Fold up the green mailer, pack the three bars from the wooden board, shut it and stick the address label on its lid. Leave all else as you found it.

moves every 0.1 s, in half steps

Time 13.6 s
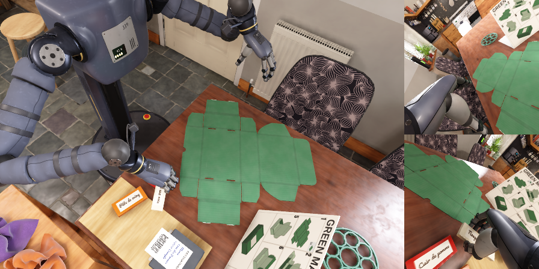C557 R483699329500600501599500485032t516526623i521573625m504573625r488573621l472569609e381659319 L560653416500600500420500559096t515512623i521394624m504394625r487393622l472396602e545662487

R465500434498556499500
R465500434498556501500
R464500436499556502500
R467498434500558500500e483484501
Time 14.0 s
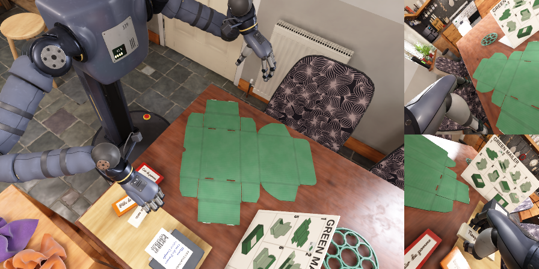C557 R475699315500600500584500446032t516526623i521573625m504573625r488573621l472569609e374655320 L560653416500600500420500559096t515512623i521394624m504394625r487393622l472396602e545662487

R465500434500556500500e487484501
R460502428500544500500
R459508426499530502500
R466536436499516502500
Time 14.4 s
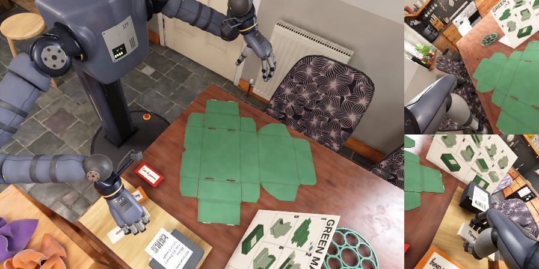C557 R467701299500600500565500424032t516526623i521573625m504573625r488573621l472569609e370650321 L560653416500600500420500559096t515512623i521394624m504394625r487393622l472396602e545662487

R476560454
R484558475
R494538492498500499500
R499518502
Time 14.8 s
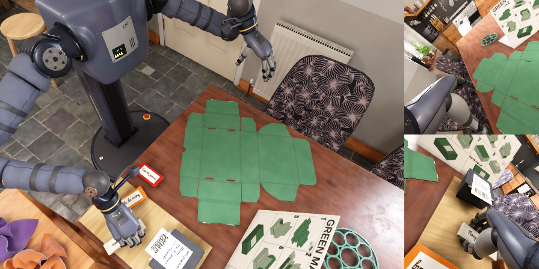C557 R464711295500600500564500423032t516526623i521573625m504573625r488573621l472569609e368651322 L560653416500600500420500559096t515512623i521394624m504394625r487393622l472396602e545662487

R501506502
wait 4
Rt501511498i499493499
Rt500504500i500498500m500499500
Rt500499500i500501500m500501500r500501500l500501500
R500500500t500498500i500502500m500502500r500503500l500503500
Rt500497500i500503500m500504500r500504500l500504500
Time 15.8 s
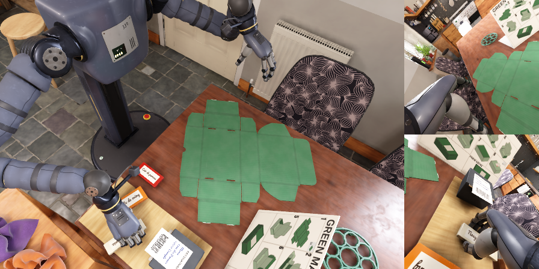C557 R464712295500600500564500423035t516524624i521574625m504574625r488574621l472570609e368652322 L560653416500600500420500559096t515512623i521394624m504394625r487393622l472396602e545662487

Rt500496500i500504500m500504500r500505500l500505500
Rt500491500i500505500m500505500r500505500l500511500
Rr500504500
Rt500494500
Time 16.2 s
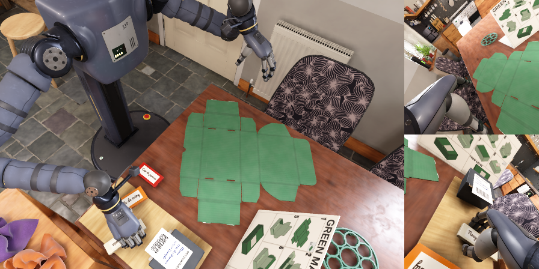C557 R464712295500600500564500423048t515517624i521579625m504579625r487580621l472581609e368652322 L560653416500600500420500559096t515512623i521394624m504394625r487393622l472396602e545662487

Rt500497500
hold
hold
R500464500500492500500t500499500i500501500m500501500
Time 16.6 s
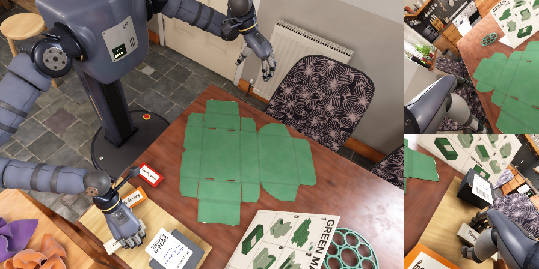C557 R464711295500600500564500423051t515514624i521580625m504580625r487581621l472583609e368652322 L560653416500600500420500559096t515512623i521394624m504394625r487393622l472396602e545662487

R499430502500480500500t500498500i500502500m500502500r500501500l500501500
R500428515500464500500
R502448528500454500500t500498500i500502500r500502500l500502500
R504464538500448500500
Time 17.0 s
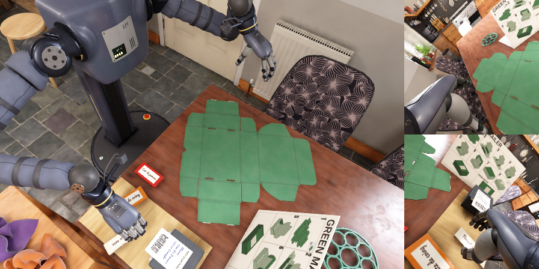C557 R465697299500600499583499445055t515512624i521582625m504582625r487582621l472585609e365642321 L560653416500600500420500559096t515512623i521394624m504394625r487393622l472396602e545662487

R505476547500446500500t500498500i500502500m500502500r500502500l500502500
R506484554500446500500
R504490557502448501500t500498500i500502500r500502500l500502500
R504494557502448501500
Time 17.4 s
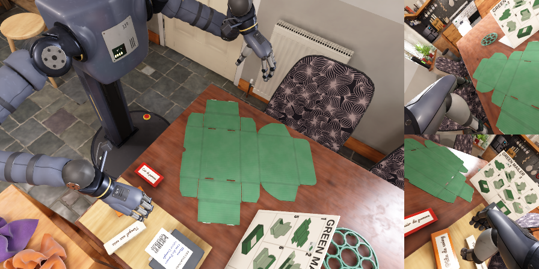C557 R466694311500600500598500482059t515510624i521584625m504583625r487584621l472587609e363637321 L560653416500600500420500559096t515512623i521394624m504394625r487393622l472396602e545662487

R504498557500446500500t500498500m500502500r500502500
R504498557500446500500i500501500
R505498555502446501500t500498500i500502500m500502500r500502500l501501500
R507496556500446500500
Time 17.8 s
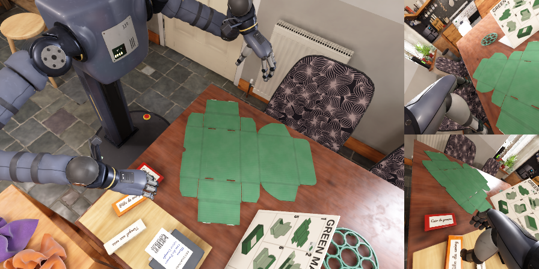C557 R467694323500600500597500522062t515508624i521586625m504585625r487586621l473588609e364640321 L560653416500600500420500559096t515512623i521394624m504394625r487393622l472396602e545662487

R507496556500448500500t500498500i500502500m500502500r500502500l500502500
R504498557500448500500l500501500
R505500555502446501500t500498500i500502500r500502500l500501500
R505506555502446501500m500501501r500501500
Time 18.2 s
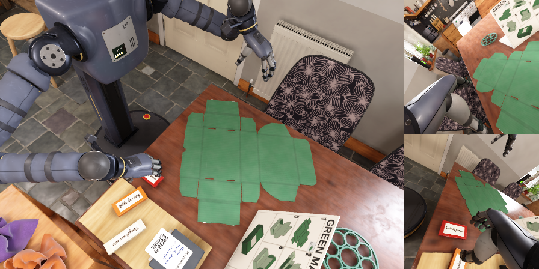C557 R468693335500600500581500559066t515507624i521588625m504587625r487588621l473590609e370648320 L560653416500600500420500559096t515512623i521394624m504394625r487393622l472396602e545662487

R506514554500448500500m500501501r500501500l500501500
R503538540500458500500m500501500
R503556526500470500500
R501542513500484500500
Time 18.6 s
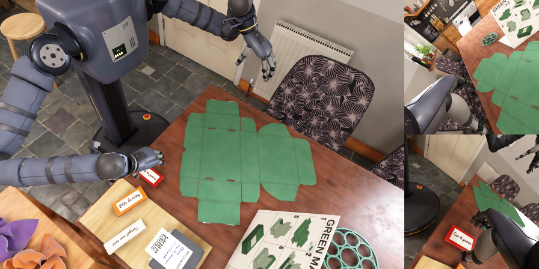C557 R469702343500600500561500579067t515506624i521588625m504588625r487588621l472591609e378656320 L560653416500600500420500559096t515512623i521394624m504394625r487393622l472396602e545662487

R499514504500494500500
hold
hold
R498520501
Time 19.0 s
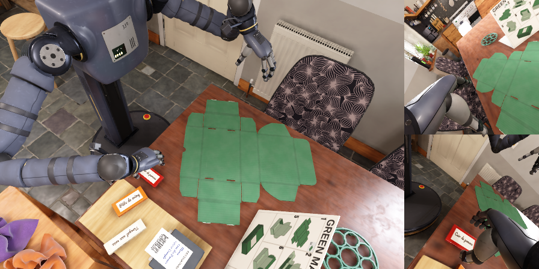C557 R469703343501600499560500580067t515506624i521588625m504588625r487589621l472591609e378657320 L560653416500600500420500559096t515512623i521394624m504394625r487393622l472396602e545662487

R496544501500502500500
R495552503
R498548501
R500530500
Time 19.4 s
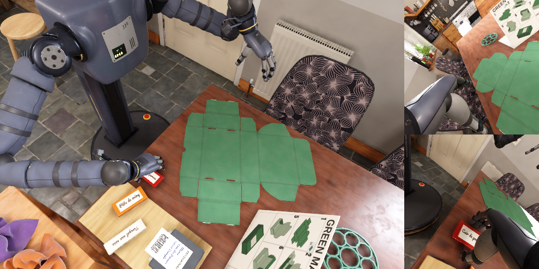C557 R468714344500600500561500579067t515506624i521588625m504588625r487589621l472591609e377660322 L560653416500600500420500559096t515512623i521394624m504394625r487393622l472396602e545662487

hold
hold
Rt500502500r500498500l500498500
Rt500507500i500497500m500499500
Rt500511500i499495500m500497500r500494500l500495500
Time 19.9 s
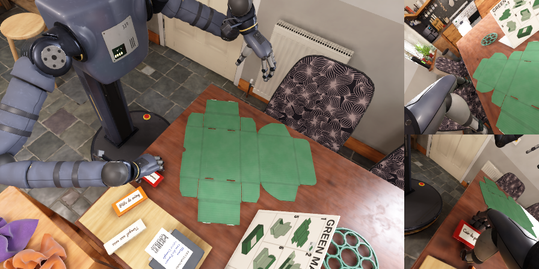C557 R468714344501600500561500579063t515510624i521587625m504588625r487587621l473588609e377661322 L560653416500600500420500559096t515512623i521394624m504394625r487393622l472396602e545662487

Rt501516499i499491500m500495500r500494500l500495500
Rt501517499i500490500m500493500r500494500l500495500
Rt501514498i500490499m500493499r500495500l500495500
Rt500512498i500489499m500493500r500498500l500494500
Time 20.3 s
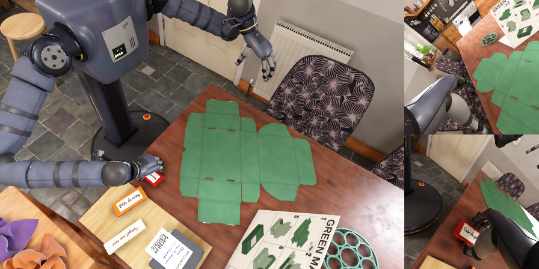C557 R468714344501600500561500579046t516521624i521582625m504582625r487581622l473581609e377661322 L560653416500600500420500559096t515512623i521394624m504394625r487393622l472396602e545662487

Rt500513498i500488499r500497500l500495500
Rm500494500
Rt500514497l500498500
Rt500515497
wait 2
R499460498e498478491
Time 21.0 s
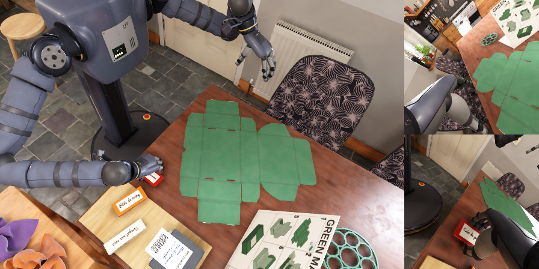C557 R468714344501600500561500579045t516520624i521580625m504580625r487580622l473576609e377661322 L560653416500600500420500559096t515512623i521394624m504394625r487393622l472396602e545662487

R492424491
R473426470
R455452448
R444476432
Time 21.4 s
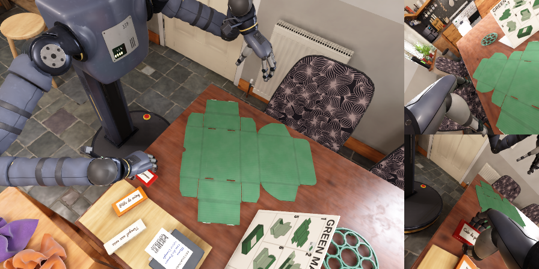C557 R462700337501600499561500579045t516520624i521580625m504580625r487580622l472576609e372650320 L560653417500600500420500559096t515512623i521394624m504394625r487393622l472396602e545662487

R440492427
R438498424
R438500424
R438500426
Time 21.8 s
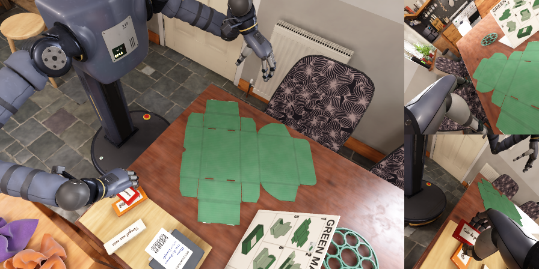C557 R449699321501600500561500579045t516520624i521580625m504580625r487580622l472576609e363639322 L560653416500600500420500559096t515512623i521394624m504394625r487393622l472396602e545662487

R438500426
R438504424
R442512427
R455536446
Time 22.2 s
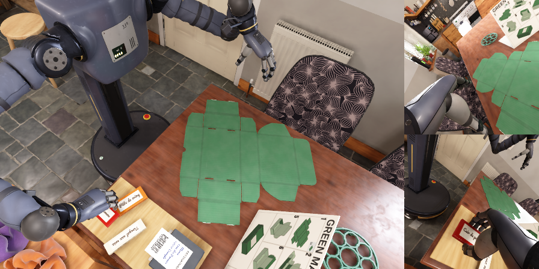C557 R436700305501600500561500579045t516520624i521580625m504580625r487580622l472576609e360632323 L560653416500600500420500559096t515512623i521394624m504394625r487393622l472396602e545662487

R471558465
R486558484
R495540496
R499518502
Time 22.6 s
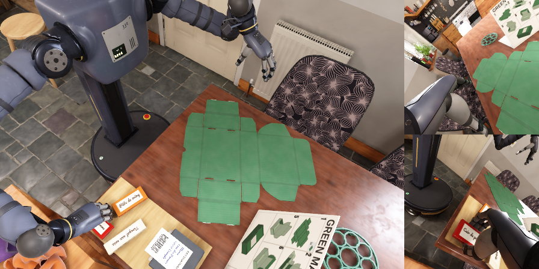C557 R432711300501600500561500579045t516520624i521580625m504580625r487580622l472576609e361637322 L560653416500600500420500559096t515512623i521394624m504394625r487393622l472396602e545662487

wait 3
R500500500
hold
Rt501512498i499493499m500496499
Rt500504500i500498500m500499500r500499500
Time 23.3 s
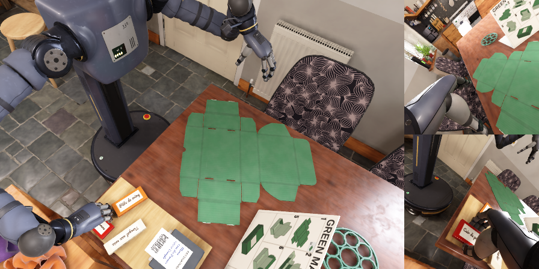C557 R432712300500600499561500579046t516520624i521580625m504580625r487580622l472576609e361637322 L560653416500600500420500559096t515512623i521394624m504394625r487393622l472396602e545662487

Rt500499500i500501500m500501500r500501500l500501500
Rt500498500i500502500m500502500r500503500l500503500
Rt500497500i500503500m500504500r500504500l500504500
Rt500496500i500504500m500504500r500505500l500505500
Rt500491500i500505500m500505500r500504500l501507500
